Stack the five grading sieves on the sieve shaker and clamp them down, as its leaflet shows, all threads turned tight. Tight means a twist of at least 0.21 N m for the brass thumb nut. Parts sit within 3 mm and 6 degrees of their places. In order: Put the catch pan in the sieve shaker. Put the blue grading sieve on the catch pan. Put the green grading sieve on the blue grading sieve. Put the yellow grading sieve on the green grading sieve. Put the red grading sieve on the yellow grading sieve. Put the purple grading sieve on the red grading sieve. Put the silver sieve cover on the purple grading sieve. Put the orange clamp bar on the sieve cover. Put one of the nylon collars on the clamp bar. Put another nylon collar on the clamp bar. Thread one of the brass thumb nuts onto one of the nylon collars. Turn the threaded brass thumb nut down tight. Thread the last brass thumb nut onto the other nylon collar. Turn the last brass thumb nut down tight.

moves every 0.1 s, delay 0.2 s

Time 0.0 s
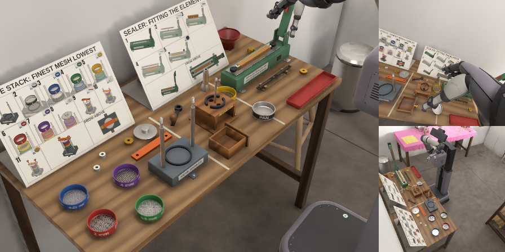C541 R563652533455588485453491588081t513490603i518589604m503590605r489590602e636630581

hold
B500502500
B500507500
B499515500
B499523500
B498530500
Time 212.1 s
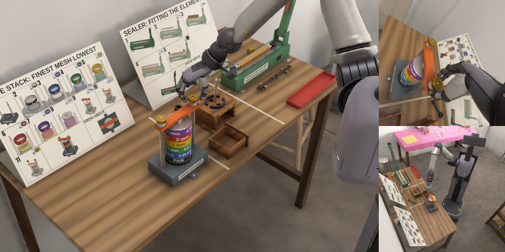C541 R505705521500600500400500493034t514516604i521562605m505563605r492535547e581609523

R500500499500473500500i499501500r500499504
R500500499500455499500r500499504e529568564
R500500500501442500500
R500499501500433500500
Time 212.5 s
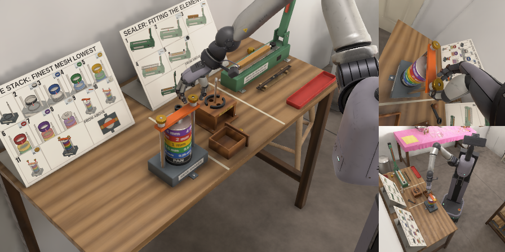C541 R505704520500600500401500483035t513515604i520563605m505564605r492534553e584613529

R501498501500429501500
R501498502499428501500
R501498500499427501500e455524492
R501498498498426500500
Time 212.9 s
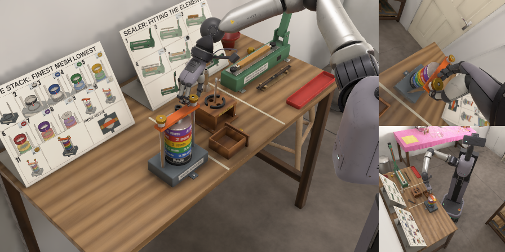C541 R504705521501600502439502421036t513515604i520563605m505564605r492534555e587636544

R501499497498426500500
R501499497498426499500
R500499497499426499500
R500499497499427499500
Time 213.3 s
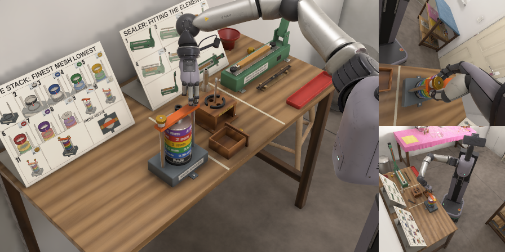C541 R505705521500600501512501401036t513515604i520563605m505564605r492534555e572642541

R501499497500427499500
R501499498500427499500
R501498498500427499500
R501498499500427499500e486487479
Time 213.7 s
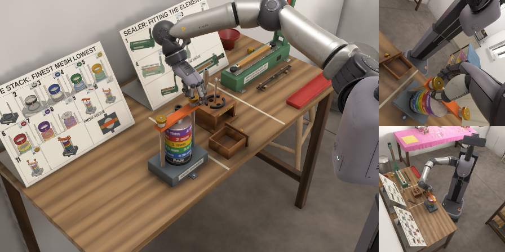C541 R505705521499600500578501437036t513515604i520563605m505564605r492534555e557643530

R501498498500427500500
R501498499501427500500e501476490
R501498499501427500500
R501498499501427499500
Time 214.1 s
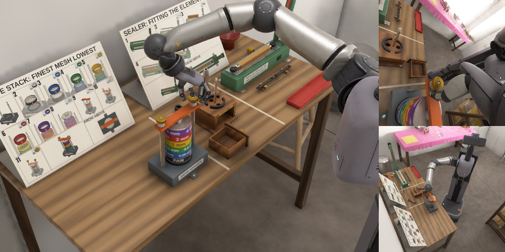C541 R505705521499600500600501510036t513515604i520563605m505564605r492534555e551640524

R501499499501427499500
R501499499501427499500
R501499499500427500500
R500498498500427500500
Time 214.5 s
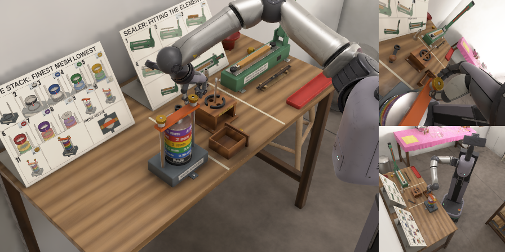C541 R505705521500600500564500577036t513515604i520563605m505564605r492534555e554633523

R501498498500427500500
R501498497501427500500
R501499497501427500500
R501499497501427500500
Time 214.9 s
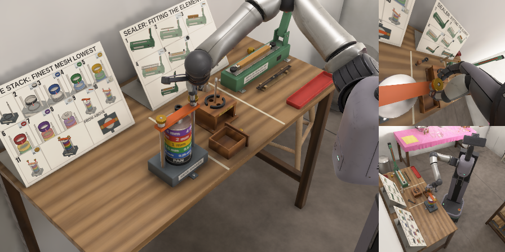C541 R505705521500600499492500600036t513515604i520563605m505564605r492534555e565629531

R501499497501428500500t500504500i500496500m500496500e559534537
R501499497501435500500t500505500i500495500m500495500
R500499498501445501500t500505500m500495500
R499499498501463501500t500504500i500495500m500495500
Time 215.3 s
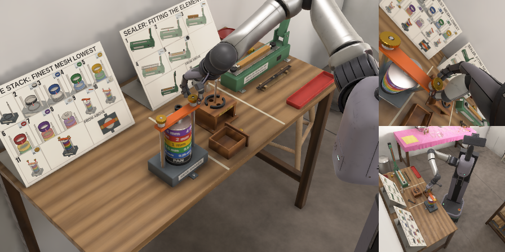C541 R505704521501600500425501566032t513517604i520561605m505562605r492534555e581634542

Rt500501500i500499500m500499500
Rt500506499i500498500m500497499r500500499
R500500499t500512497i500496499m500495498r500500497
Rt500514496i500494498
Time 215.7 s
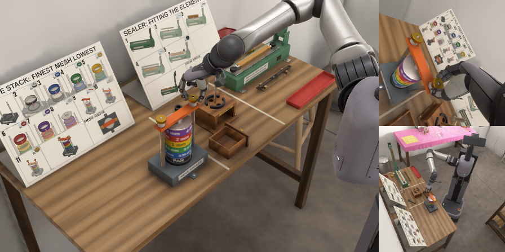C541 R505704520500600500405500532026t513520605i520558605m505558606r492534555e592642547

Rt500515496i499493498m500493498
R500499500500502500500r500500498
R500499500500513500500r500500498
R500499500500527500500r500500498
R500500500500544500500r500500498
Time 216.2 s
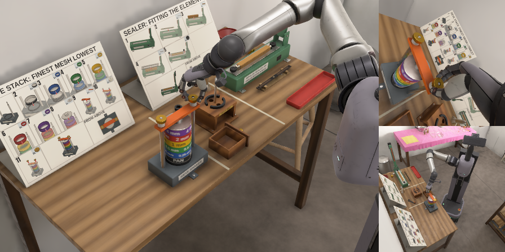C541 R505704520500600500405500531023t514522604i520557605m505557605r492534552e592643548

R500500500500558500500
R500500500500567500500r500501498
R500500499501571501500
R500500499501573501500
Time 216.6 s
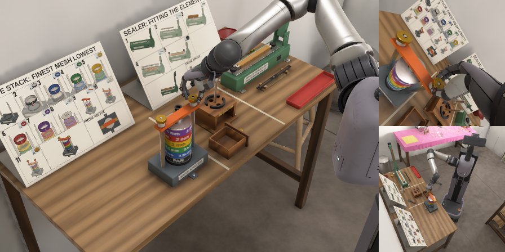C541 R505704520501600500423501563023t514521604i520557605m505558605r492534549e584636543

R501500499501573500500
R501499499501573500500r500501499e454504468
R501500498500573500500
R502500498500573500500
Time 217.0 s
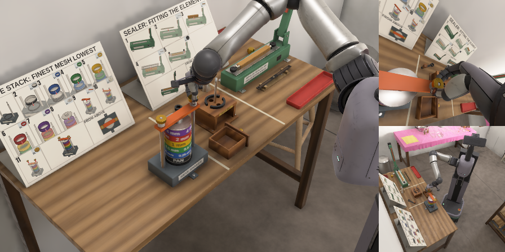C541 R504705521500600500488500599023t513521604i520556605m505557605r492535548e567629532

R502500498500573500500
R502499498500573500500
R501499497500573500500
R501500497500573500500
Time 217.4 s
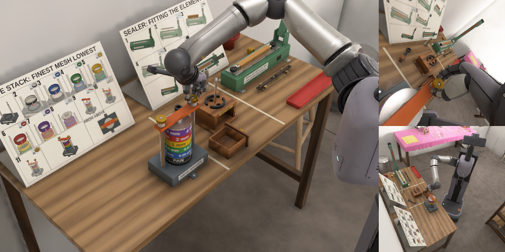C541 R504705521499600500561500579023t513521604i520556605m505557605r492536547e556632524

R501500497500573500500
R501500497500573500500
R500499497499573500500
R500499498499573500500
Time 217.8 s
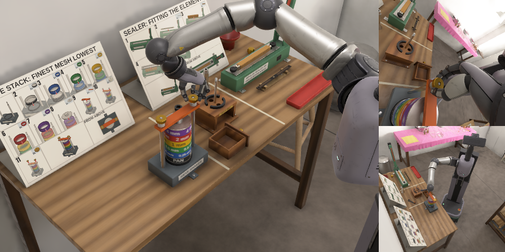C541 R505705521499600501599500514023t513521604i520556605m505557605r492536547e551638522

R500499498499573500500
R500500498500573500500e536505535
R500500498500573500500
R499499498499573500500
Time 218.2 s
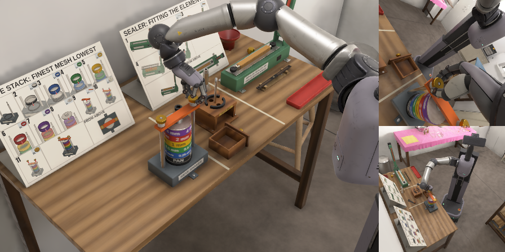C541 R505705521500600501581500441023t513521604i520557605m505557605r492536547e555642528

R499499498499573501500
R499500498499574501500e560496530
R499500499499574501500
R499500499499574501500
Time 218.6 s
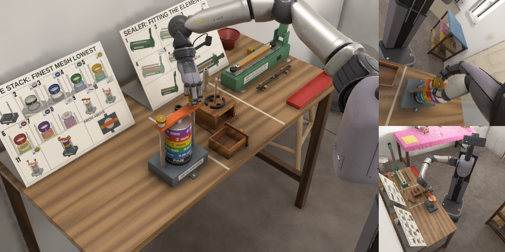C541 R505705521500600501516501401023t513521604i520557605m505557605r492536547e569642539

R499500499499573501500
R498500498499570501500
R498500497499566502500t500512497i499494499r500501500
R499500497499558502500t500506499i500498500m500497499e492421456
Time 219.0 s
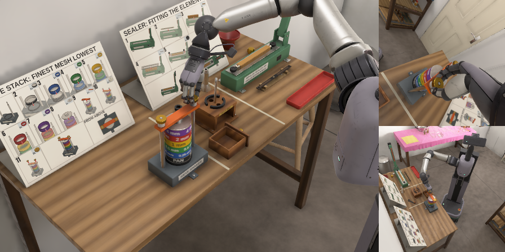C541 R505705521501600502442502419023t513522604i520557605m505558605r492536547e586640546

R499499498499550502500t500501500i500501500m500501500r500499500
R500499500499540501500t501500500i500503500m500503500r500499500
R500499502500526501500t502498500i500505500m500504500
R500499503501514501500t501497499i500505500m500504500
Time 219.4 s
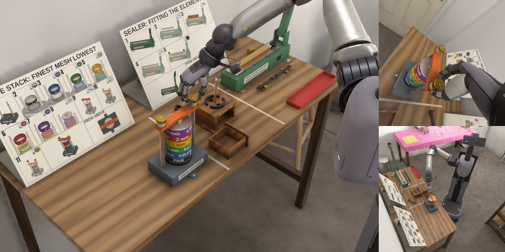C541 R505705520501600500405501470024t512520605i520556605m505558605r492536547e588621537

Rt501496499i500504500m500504500r500499503
Rt500497500i500503500r500499504
R500499499r500498505
Rr500499505
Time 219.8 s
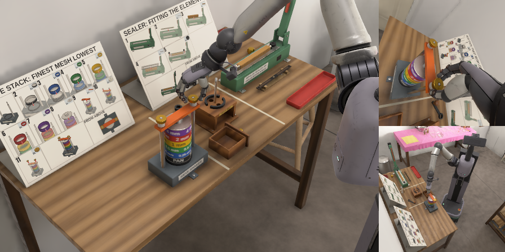C541 R505705521500600500400500492033t513517604i520561605m506562605r492535548e581610524

Rr500500504
R500499499500495500500
R500500499500483500500
R500500499500468500500e527548554
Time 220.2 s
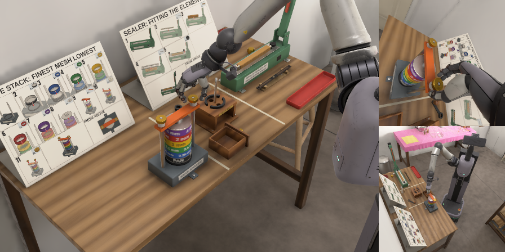C541 R505705520500600500400500493036t513515604i520563605m506564605r492533554e581609523

R500500499500451500500
R500499500500439500500t499500500e517583556
R501499501500432500500
R501498502500429501500
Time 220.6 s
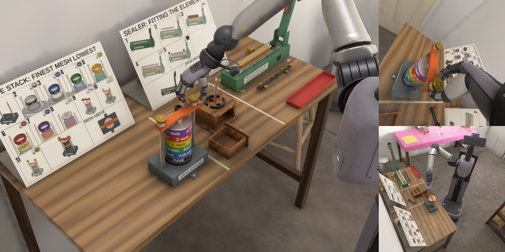C541 R505705520501600500406501467036t513515605i520563605m506564605r492534555e587620536

R502498501499427501500
R501498500498426501500e451521489
R501498498498426500500
R500499497498426500500
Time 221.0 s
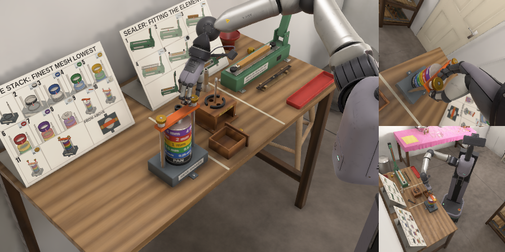C541 R505705521501600502451502413036t512514604i520563605m505564605r492534555e583639544

R500499496499426500500
R500499496499426499500
R501499497500426499500
R501499498500426499500
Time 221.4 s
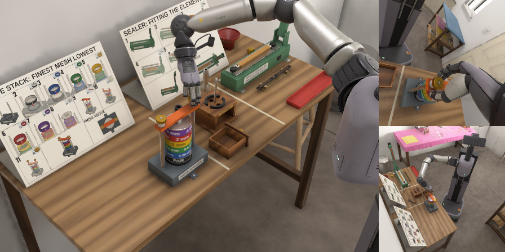C541 R505705521499600501527501404036t512514604i520563605m505564605r492534555e566642538

R501499498500427499500
R501498499500427499500
R501498498501427499500
R501498499501426499500e496479485
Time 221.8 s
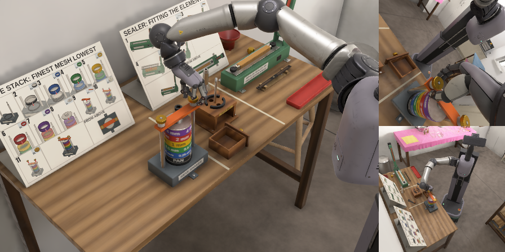C541 R504705521499600500587501451036t512514604i520563605m505564605r492534555e554643527

R501498499501426499500
R501498499501427499500
R501498499500427499500
R501499499500427500500
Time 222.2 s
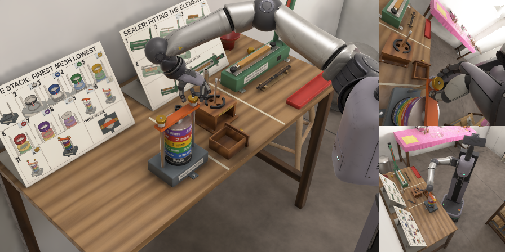C541 R504705521499600500596501527036t512514604i520563605m505564605r492534555e551638523

R501499499500427500500
R501499498500427500500
R501498498501427500500
R501499497501430500500t500505500i500496500m500495500
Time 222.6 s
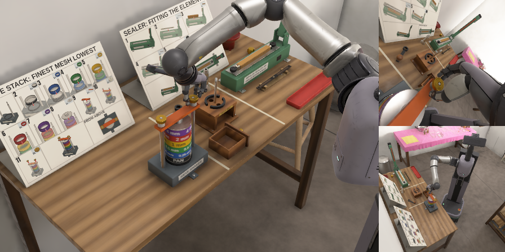C541 R504705521500600500550500586036t512514604i520563605m505564605r492534555e557632525

R501499497501438500500
R501499497501450500500t500505500i500496500m500495500
R500499497501468500500t500505500i500496500m500495500
R500499498t500502500i500496500
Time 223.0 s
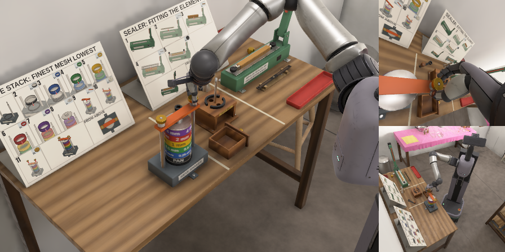C541 R505705521500600500478500598030t512518605i520560605m505560605r492534555e569630534

R500499498500494500500t500504499i500499500m500498499
Rt501510497i500498499m500496498r500500498
Rt501514496i499496498m500494497
R500499499i499495499r500500497
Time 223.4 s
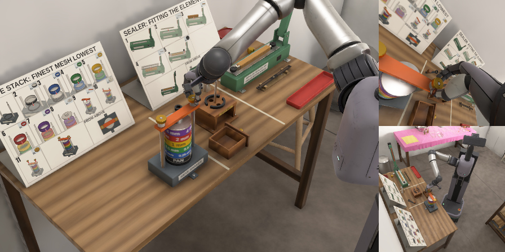C541 R505705521500600501452499588026t513519605i520558605m505558606r492534555e575631538

R500499499500505500500i499493499m500492498
R500499499500516500500t500512497r500500498
R500499499500531500500r500500498
R500499499500547500500r500500498
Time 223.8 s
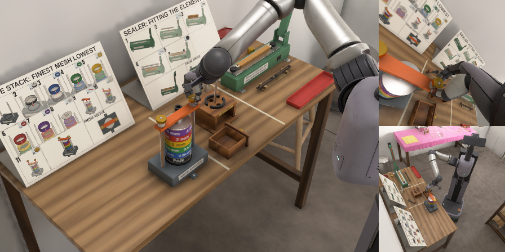C541 R505705520500600500453500588024t513521604i519558605m506558605r492534552e575631538

R500499499500559500500t500511498i500496499m499494498r500500498
R500499499500566500500t501509498i500497499m499495498r500500498
R501499499500569500500t501511498m499494498r500501498
R501499498500570500500t502513497i499497499
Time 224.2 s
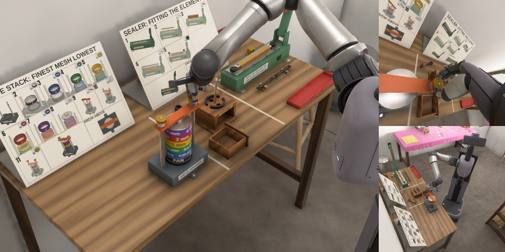C541 R505705521500600500492500600024t512521604i520557605m506557605r492534550e566629531

R501499498500571500500t502514496i499496499m500493497
R501499498500570500500r500501499
R501499498500570500500
R501499498500570500500t502513497m500493498
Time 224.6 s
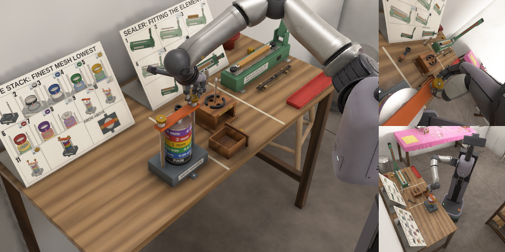C541 R504705521500600500561501579023t512521604i520557605m505557605r492535548e556632524

R501499498500570500500
R501499498500570500500
R501499498500571500500
R501499498500571500500t501511498r500501500
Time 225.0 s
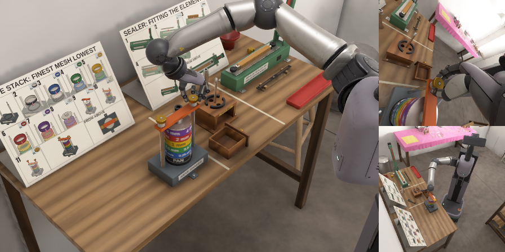C541 R505705521499600500599501516023t512521604i520557605m506558605r492536547e551638522

R500499498499571500500t501508498i499497499m499494498
R500499498499571500500e531505532
R500499498499571500500e540506537
R500499498499571499500t500509498m500495499e549510540
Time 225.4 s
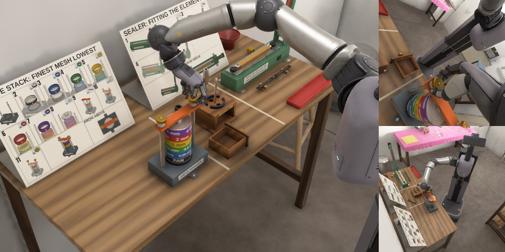C541 R505705521499600501583501444024t513521604i520557605m505558605r492536547e554641527

R500499498499568500500
R500499498499560500500
R500499498499551500500
R499499498499545500500
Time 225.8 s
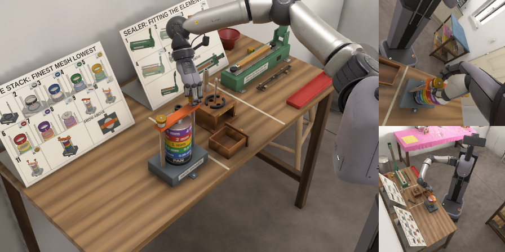C541 R505705521500600501523501403024t513521604i519557605m505557605r492537547e567643539

R499499498499542500500
R499499499499540500500
R500499499499540500500
R500499499500539501500
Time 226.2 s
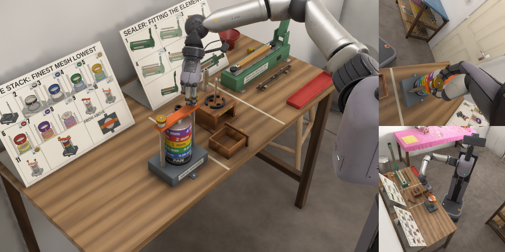C541 R505705521500600501472501404024t512521604i519557604m505557605r492537547e580644545

R500499498500540501500
R500499498500540501500t504510498i500496500m500495498e526510507
R501499498499537500500t503506499i500497500m500497499
R501499497499531500500t501501500i500499500m500499500
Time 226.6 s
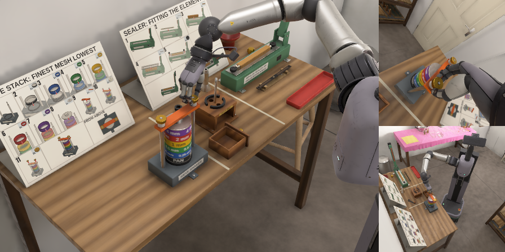C541 R505705521500600501435501424023t510521604i520558605m505557605r492537547e589646548

R500499496499524500500t501498500i500501499m500502500e509494500
R500500492499519500500t502497500i499503499m500503500e499467492
R500500494500517500500t502497500i500504500m500504500e488431476
R501499500501514500500t502498500m500504500e485428471
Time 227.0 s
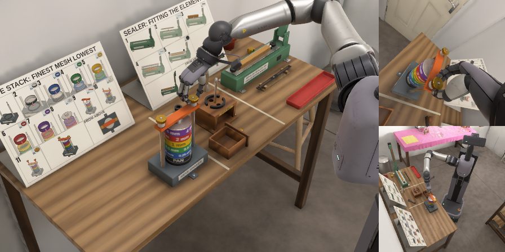C541 R505705521500600500413500451025t508520604i520558605m505557605r492537547e595648549

R501498505501510500500t502499500i500501500
hold
Rm500502500r500500501
Rt501500500i500501501r500499504
